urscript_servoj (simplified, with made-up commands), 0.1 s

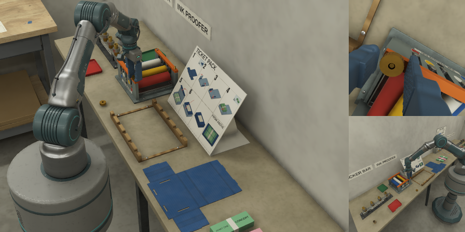R joints -48 51 76 -1 53 36, 481 490 128, 1 -1 -100, -22 98 -1, 37. Torso joints 275. Base. Camera -159 -1248 1324, 35 71 -61, 90 -45 -1
servoj([-0.8319, 0.8927, 1.3286, -0.0157, 0.9203, 0.6213])
rq_move(150)
set_torso([0.275])
set_base([0.000, 0.000, 0.0000])

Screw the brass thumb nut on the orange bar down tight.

servoj([-0.8326, 0.8741, 1.3689, -0.0070, 0.8981, 0.1283])
set_base([0.000, 0.000, -0.0001])
